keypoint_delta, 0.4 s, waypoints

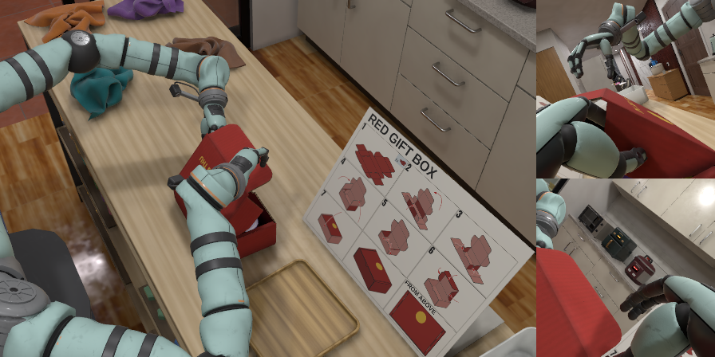R -33 827 767, 14 91 39, 51 -40 76, 55, tips 13 5 105, 18 73 106, 4 74 105. L -126 929 922, -18 78 -60, -47 46 75, 1, tips 19 -34 103, 17 -48 104, 4 -47 102. Base. Camera 1897, 0 74 68, 100 0 0

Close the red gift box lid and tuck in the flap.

R433502581538500495566483473t500497500i500503499m499503500 L499503501503497496499501503t497495499i500504498m500503498 B500500500
